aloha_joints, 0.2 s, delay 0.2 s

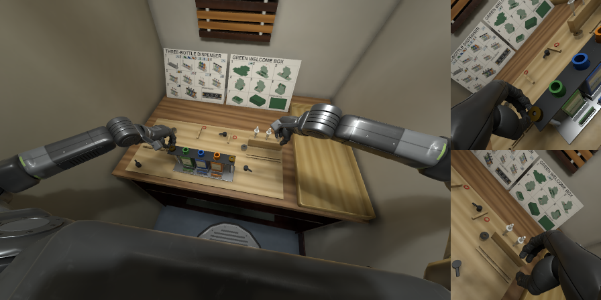R joints 78 49 -88 117 -133 68 -116, 466 -147 227, 0 0 -100, 98 20 0, 24, tips 14 28 124, 24 66 125, 6 67 125, -10 41 66, -22 39 59. L joints 28 73 -47 117 50 -47 27, 418 315 152, 2 2 -100, -94 33 -1, 0, tips 10 -42 121, 23 -62 126, 7 -51 124, -10 -43 56, -22 -42 51. Torso joints 368. Base. Camera 66 13 689, 56 8 -82, 15 -99 0
[0.490, 1.271, -0.814, 2.039, 0.880, -0.825, 0.477, 0.00, 0.010, -0.042, 0.121, 0.023, -0.062, 0.126, 0.007, -0.051, 0.124, -0.010, -0.043, 0.056, -0.022, -0.042, 0.051, 1.360, 0.858, -1.536, 2.050, -2.328, 1.196, -2.028, 0.25, 0.014, 0.028, 0.124, 0.024, 0.066, 0.125, 0.006, 0.067, 0.125, -0.010, 0.041, 0.066, -0.022, 0.039, 0.059, 0.368, 0.000, 0.000, 0.000]

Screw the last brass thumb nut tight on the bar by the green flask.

[0.491, 1.271, -0.814, 2.034, 0.884, -0.821, 0.470, 0.00, 0.017, -0.060, 0.114, 0.021, -0.047, 0.121, 0.005, -0.041, 0.119, -0.010, -0.043, 0.056, -0.022, -0.042, 0.051, 1.360, 0.857, -1.536, 2.050, -2.328, 1.196, -2.027, 0.25, 0.014, 0.028, 0.124, 0.024, 0.066, 0.125, 0.006, 0.067, 0.125, -0.010, 0.041, 0.066, -0.021, 0.039, 0.059, 0.368, 0.000, 0.000, 0.000]
